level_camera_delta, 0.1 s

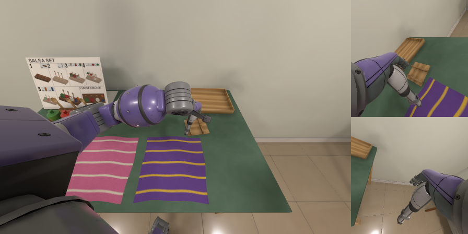R 566 224 64, -3 100 2, 48 0 87, 96, tips 15 -12 123, 21 106 124, 4 106 125, -13 107 122. L 71 385 316, 1 100 0, -47 0 -88, 96, tips 15 13 123, 21 -106 124, 4 -106 125, -13 -107 122. Base. Head 28 48. Camera 536, 0 74 67, 100 0 0

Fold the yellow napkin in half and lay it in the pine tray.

R485503515507504511500 L500500500t501499500i500500500m500500500r500501500 B500500500
